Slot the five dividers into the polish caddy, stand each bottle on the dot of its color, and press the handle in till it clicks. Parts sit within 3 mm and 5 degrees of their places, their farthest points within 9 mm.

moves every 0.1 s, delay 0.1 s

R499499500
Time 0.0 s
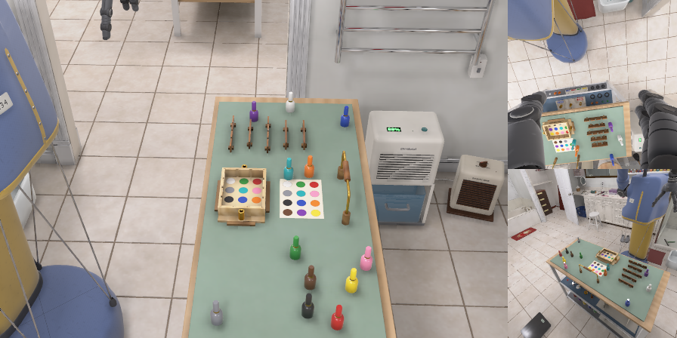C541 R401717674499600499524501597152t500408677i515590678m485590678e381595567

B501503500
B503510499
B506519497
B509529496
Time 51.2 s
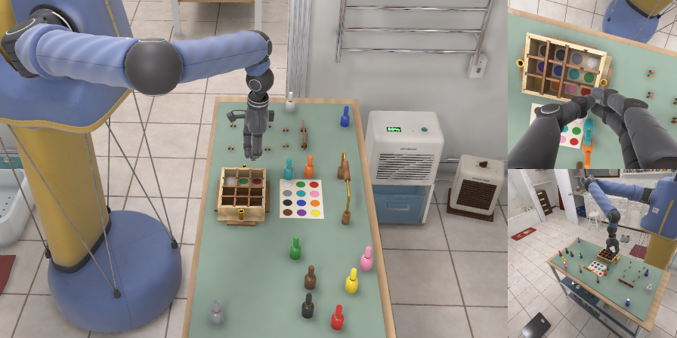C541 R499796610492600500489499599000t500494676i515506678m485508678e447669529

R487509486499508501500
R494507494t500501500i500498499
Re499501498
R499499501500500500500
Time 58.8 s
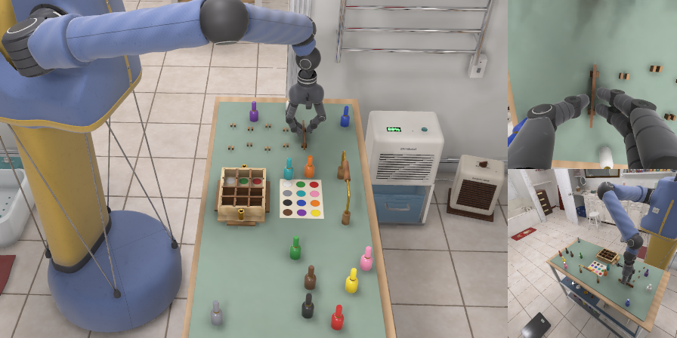C541 R542811663500600500400500502009t500484676i515516678m485515678e482672588

R499501501t500504500i500496500m500496500
R499499501t500504500i500496500m500496500
Rt500499500i500495500m500495500
Rt500503499i500498499m500498499
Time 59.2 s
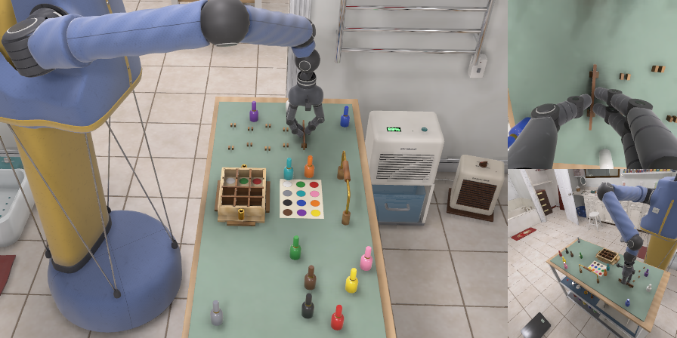C541 R542813663500600500400500502002t500487677i515512678m485512678e482673587

Rt500509496i500495497m500495497
R500498501t500516493i500492496m500492496
R500492501t500515493i500490496m500490496
R499485501i500489495m500489495e497491501
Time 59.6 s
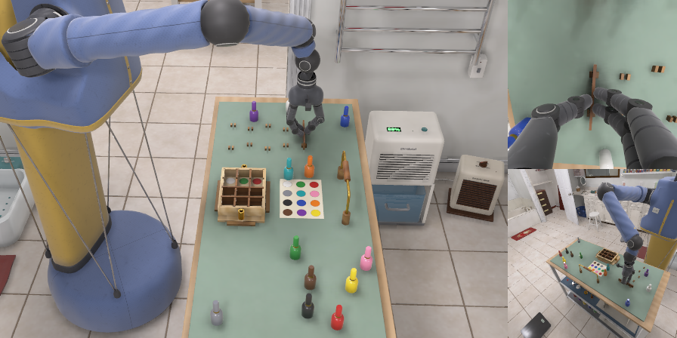C541 R542812663500600500400500502000t500489676i515511678m485511678e482672587

R495480497500503500500e495487497
R491478492499506500500e493488490
R485480484499512501500i500489496m500489496e491491480
R481485478499516502500
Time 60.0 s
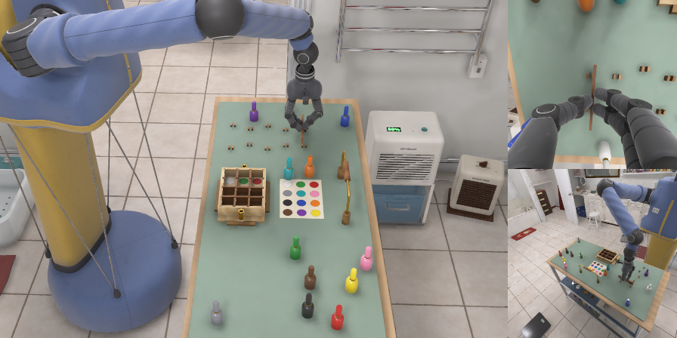C541 R539804659500600499401500512000t500489676i515511677m485511677e479667583

R479488475500518501500
R479491475499519501500
R479493476499519501500
R480494478499519502500
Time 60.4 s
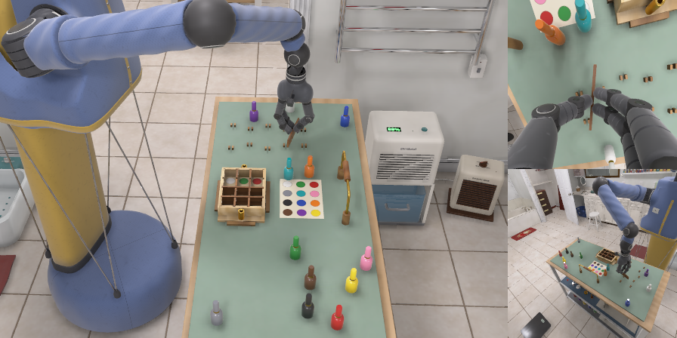C541 R531800649499600499406500535000t500489676i515511678m485511678e475666573

R481494478499519502500e490502477
R481495478499519502500e489500478
R481495479499519501500
R481496479499519501500
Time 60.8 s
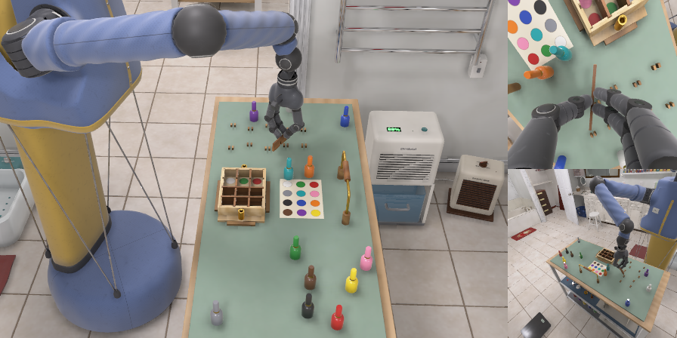C541 R523798640497600498419499559000t500489676i515511678m485511678e470665562

R481496479499519502500
R482496479499519502500
R482496479499519501500
R481496479499519501500
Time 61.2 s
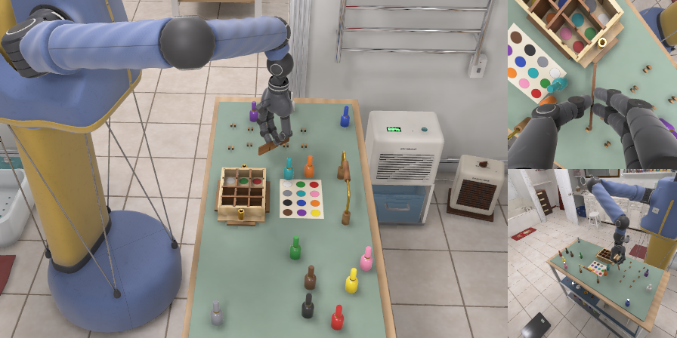C541 R516797630495600498439498579000t500489676i515511678m485511678e464667552

R481496478499519502500e485502478
R481497478499518502500e484501478
R481497478499518501500e483503477
R479498477499519501500e481504474
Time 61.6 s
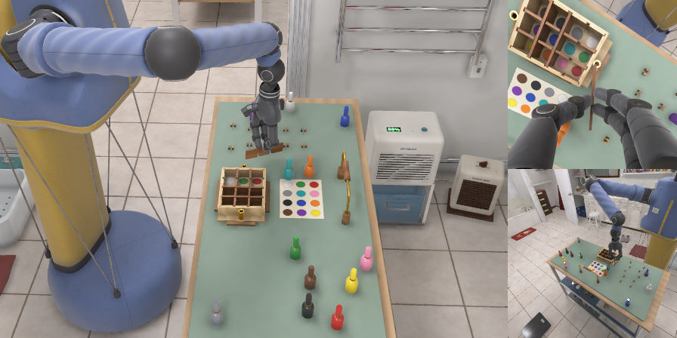C541 R508796621493600498462499593000t500489676i515511678m485511678e457667542

R478498475499519502500
R477499474499519502500
R478502474499518501500
R479504476499516501500
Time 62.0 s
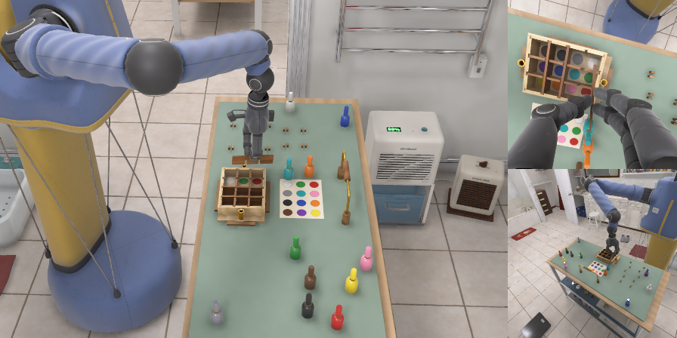C541 R499796610491600499489500599000t500489676i515511678m485511678e449669530

R484507482499511501500
R490508490499506501500
R496506497
R498502500
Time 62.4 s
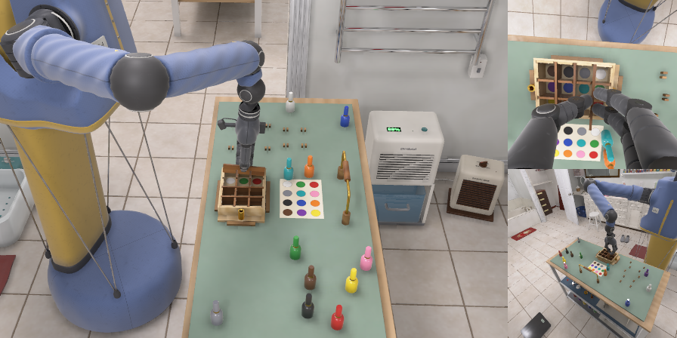C541 R493799603490600500503500600000t500489676i515511678m485511678e442672523

R499499501
hold
hold
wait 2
R499501502498499500500
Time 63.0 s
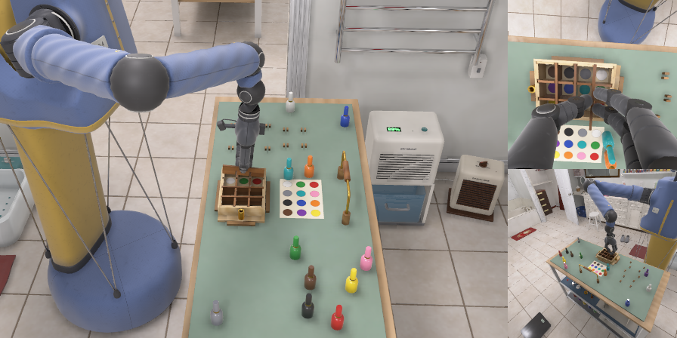C541 R493800602490600500503501600000t500489676i515511678m485511678e442673522

R499503502
R500504502e504501504
R500504501
R501503501
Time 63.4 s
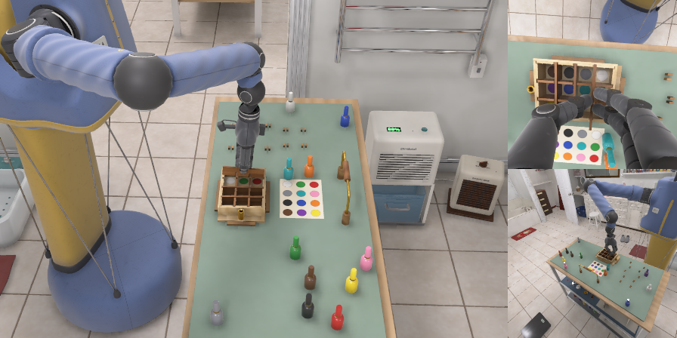C541 R493801603490599498502502600000t500489676i515511678m485511678e444673524

R500502501500500499500
R499502501500500497500
R498502501499500495500
R497503502499500495500
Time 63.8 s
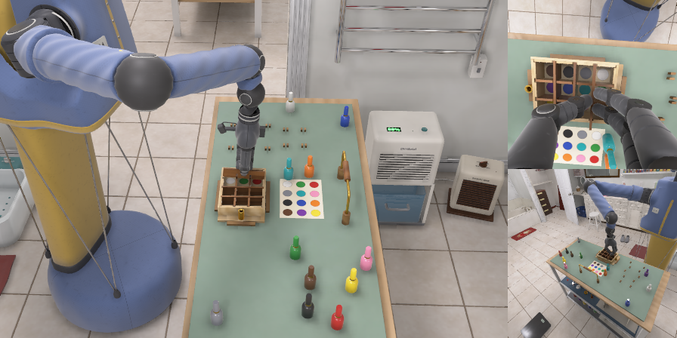C541 R493803602493600498502502600000t500489676i515511678m485511678e443674523

R497504502500500496500
R498505501500500497500
R498505501500500497500
R498504501
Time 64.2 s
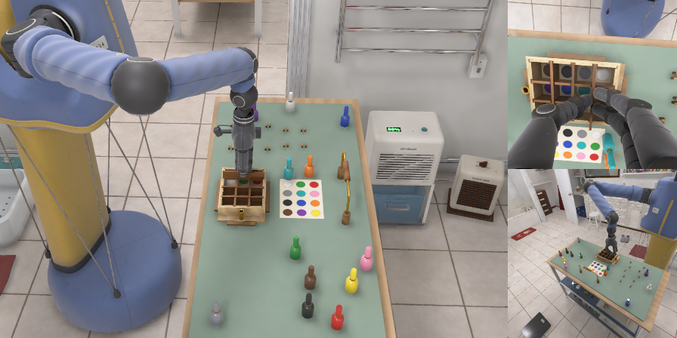C541 R493805602498600497502503600000t500489676i515511678m485511678e442675522

R499504501
R500504501
R500503502
hold
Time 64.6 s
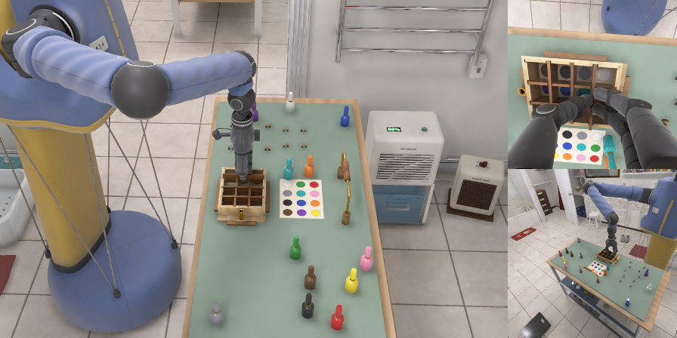C541 R493807602499600497502503600000t500489676i515511678m485511678e442677521

hold
R499499501
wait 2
Rt500512495i500490496m500490496
Rt500506497i500496498m500495498
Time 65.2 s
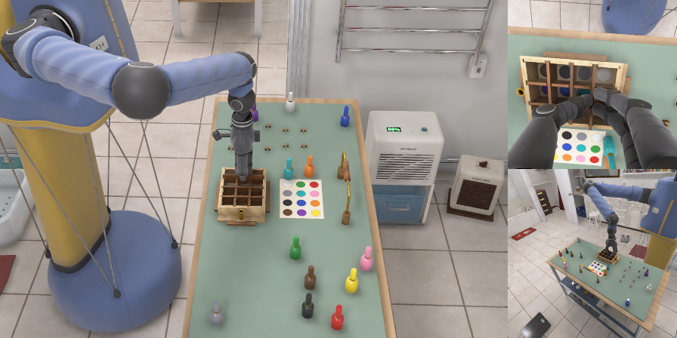C541 R493808602499600497502503600000t500489676i515511678m485511678e442677521

Rt500499500i500501500m500501500
Rt500498500i500502500m500502500
Rt500498500i500503500m500503500
Rt500497500i500504500m500504500
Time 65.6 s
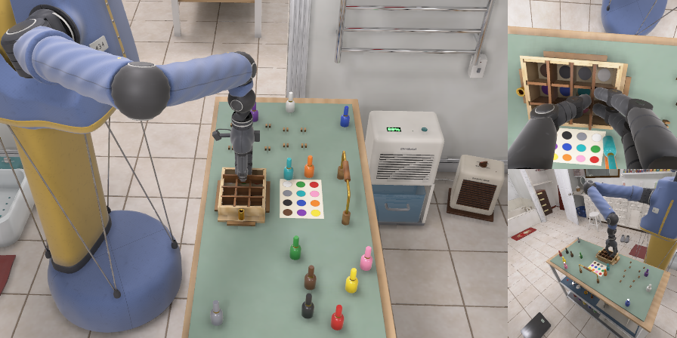C541 R493808602499600497502503600004t500486676i515513678m485512678e442677521

hold
Ri500503500m500503500
hold
hold
hold
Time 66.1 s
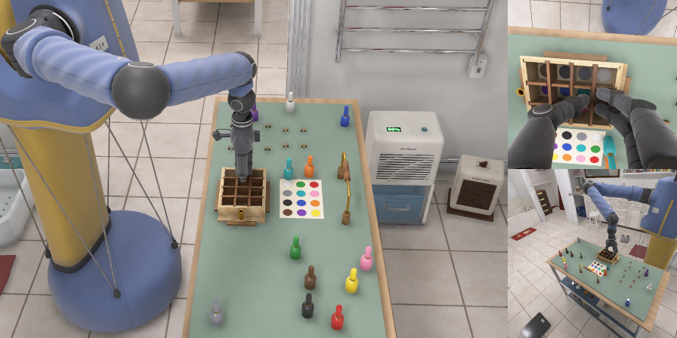C541 R493808602499600497502503600010t500484677i515516678m485516678e442677521

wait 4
Ri500500501
hold
hold
R499493501t500495500i500505501m500505501
R500486499t500492500i500510501m500507501
R507481492500498500500i500508500e492489497
R514480482500497500500t500496500i500504500m500504500e488488494
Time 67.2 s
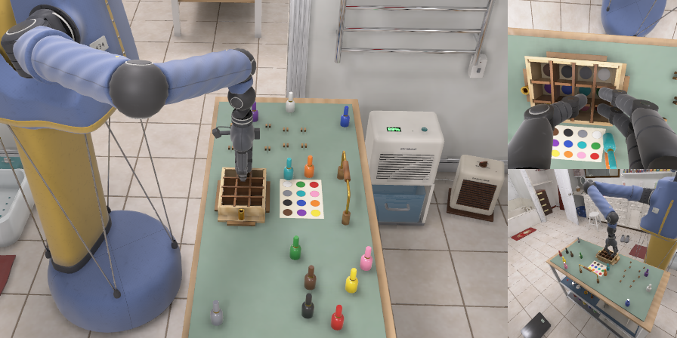C541 R493804602499600498502502600021t500478677i515522679m485521678e441676521

R523483470500496500500t500498500e486492492
R528487462500494500500e486496491
R531490458500493500500
R532491458499493500500
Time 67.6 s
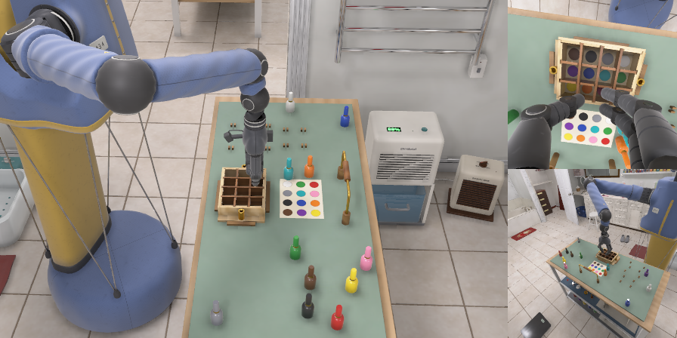C541 R503798588499600498495502600026t500475677i515524679m485523678e436671518

R531493458499493500500
R532494459499492499500e497499498
R532495458500492499500e498499499
R532495458499492499500e502499502
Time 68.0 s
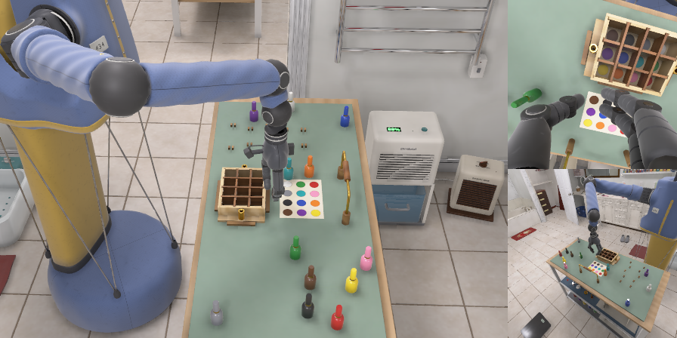C541 R518796568499600499482501598026t500475677i515524679m485523678e433670516

R532495458499492499500
R532495458499491499500
R532495457499491500500
R531495458500492500500e512502509
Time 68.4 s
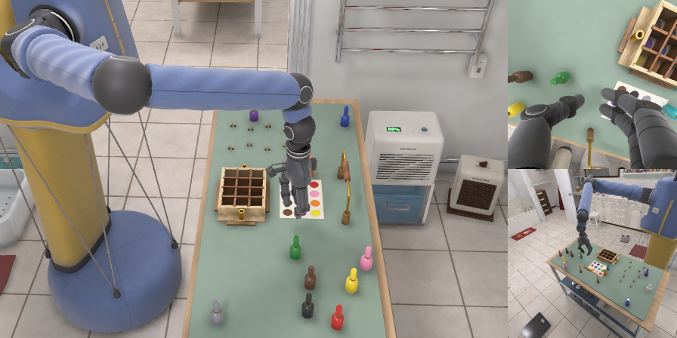C541 R530795552499600499472500596026t500475677i515524679m485523678e434671517

R532495458500492499500
R532495458499492499500
R532496458499492499500
R532497459499492499500
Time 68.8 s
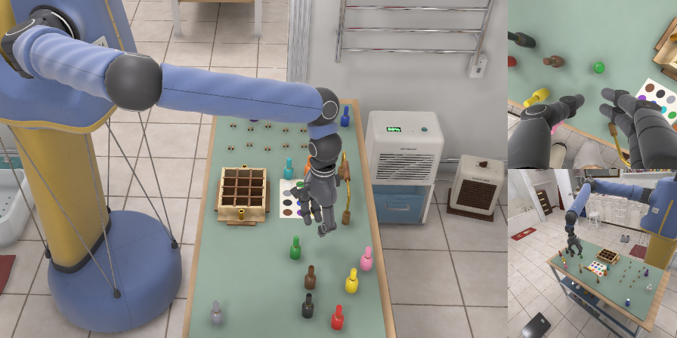C541 R546793532499600500459499591026t500475677i515524679m485523678e442672522

R531498458499493499500
R532499459499493499500e530523521
R530503460499494499500e533528524
R526507465499495500500
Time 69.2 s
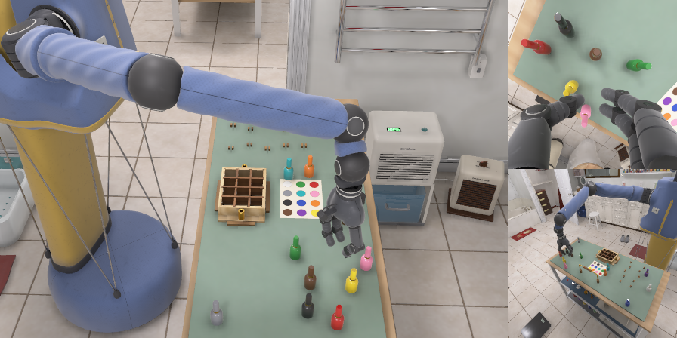C541 R559793513499600501450499587026t500475677i515524679m485523678e453679531

R518509477
R510509489498499499500
R502506496
hold
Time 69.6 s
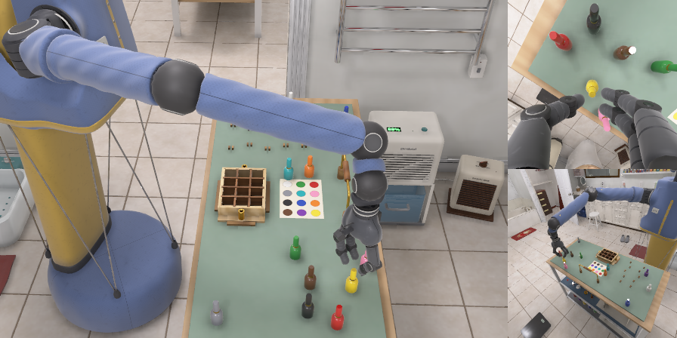C541 R565797506499600500448499585026t500475677i515524679m485523678e459684536

hold
hold
R500499503
hold
